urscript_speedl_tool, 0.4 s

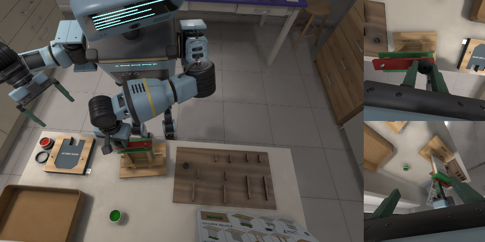R -416 586 384, 47 83 -30, 53 1 85, 110. L -218 697 315, 0 100 -1, -99 0 16, 27. Base. Camera 973, 1 86 51, 100 -1 0

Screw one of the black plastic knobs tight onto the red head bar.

speedl(in_tool([0.000, 0.000, 0.000, 0.00, 0.00, 0.00]), a=5) # right
rq_move(0) # right
speedl(in_tool([0.000, 0.003, 0.000, 0.00, 0.00, 2.19]), a=5) # left
rq_move(209) # left
set_base([0.000, 0.000, 0.000])
